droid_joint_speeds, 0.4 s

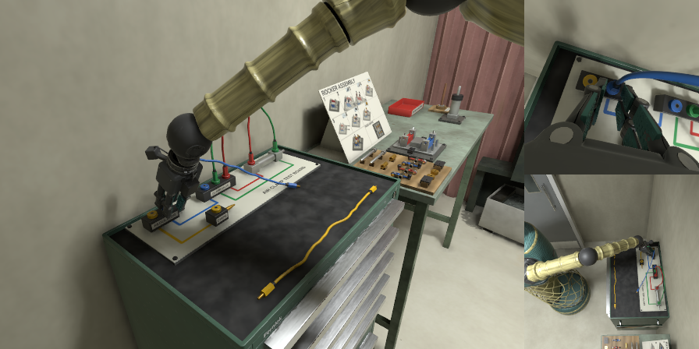R joints 115 4 33 72 -75 -37 67, 1011 -24 64, 51 -5 -86, -7 -100 1, 26. Torso joints 732. Base. Camera 427 380 486, 53 -71 -47, -81 -59 -3

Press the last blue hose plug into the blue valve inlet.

[0.16, 0.05, -0.04, 0.24, -0.01, 0.03, 0.07, 0.76, 0.000, 0.000, 0.000, 0.000]
